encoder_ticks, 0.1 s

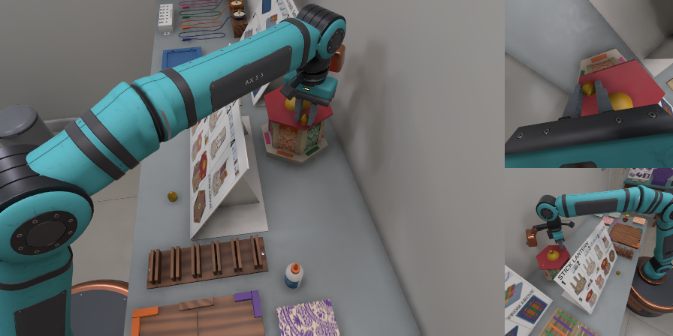R joints -64 22 71 0 87 -20, 413 738 166, 0 0 -100, -100 10 0, 23. Base. Camera 523 168 700, -25 56 -79, 92 39 -2
1314,2297,2854,2049,3038,1820,23,0,0,2048

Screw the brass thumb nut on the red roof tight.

1314,2298,2853,2049,3040,1789,14,0,0,2048
